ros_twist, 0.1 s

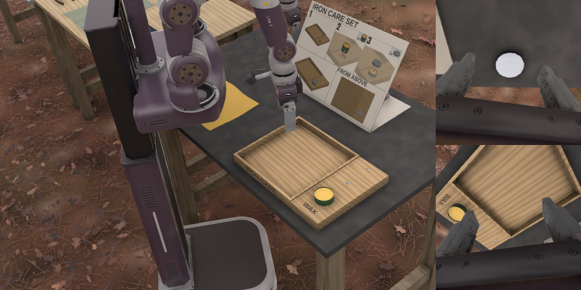R 304 -174 1027, 0 0 -100, 0 100 0, 94. L 432 457 903, -1 0 -100, -34 94 0, 92. Base. Camera 118 -1395 1993, -1 76 -64, 99 -10 -14

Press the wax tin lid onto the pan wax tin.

right_twist: {linear: {x: 0.000, y: 0.000, z: 0.000}, angular: {x: 0.00, y: 0.00, z: 0.00}}
right_gripper: {position: 0.094}
left_twist: {linear: {x: 0.008, y: 0.006, z: -0.003}, angular: {x: 0.00, y: 0.00, z: 0.00}}
left_gripper: {position: 0.092}
cmd_vel: {linear: {x: 0.000, y: 0.000}, angular: {z: 0.00}}
